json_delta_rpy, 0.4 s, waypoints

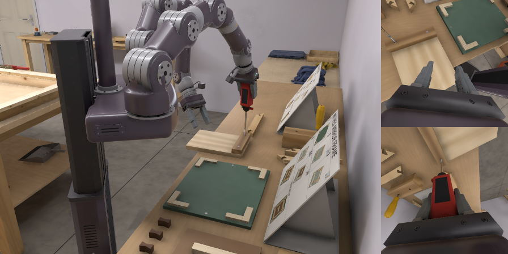R 485 260 228, 28 29 -91, -70 71 0, 46. L 287 258 108, 28 -59 -76, -90 -43 -1, 54. Base. Camera 35 -1044 659, 14 91 -39, 99 -16 0

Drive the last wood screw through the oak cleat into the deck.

{"right": {"position": {"x": 0.1, "y": -1.2, "z": -10.2}, "grip": 0.38}, "left": {"position": {"x": -0.2, "y": -0.2, "z": 0.1}}, "base": {"forward": 0.1, "left": 0.1, "turn_left": 0.0}}
